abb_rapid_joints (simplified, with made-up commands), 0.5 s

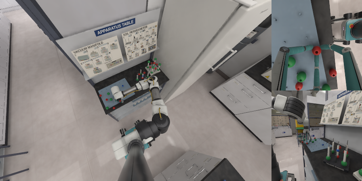R joints 73 31 -99 115 69 -80 -56, 470 -31 24, 0 0 -100, -80 61 0, 26, tips 0 -19 199, 16 10 199, -17 10 199. Torso joints 455. Base. Camera 35 -34 1110, 39 -20 -90, -45 -89 0
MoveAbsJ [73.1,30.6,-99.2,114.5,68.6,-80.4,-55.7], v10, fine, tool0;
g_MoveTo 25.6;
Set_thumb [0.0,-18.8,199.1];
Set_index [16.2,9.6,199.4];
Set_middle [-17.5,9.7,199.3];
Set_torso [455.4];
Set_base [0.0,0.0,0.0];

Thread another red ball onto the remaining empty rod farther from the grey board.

MoveAbsJ [76.3,32.6,-96.9,117.5,72.6,-83.0,-55.9], v80, fine, tool0;
g_MoveTo 9.2;
Set_thumb [0.0,-10.6,196.8];
Set_index [6.8,3.4,196.0];
Set_middle [-5.8,3.8,195.3];
Set_base [0.0,0.1,0.0];
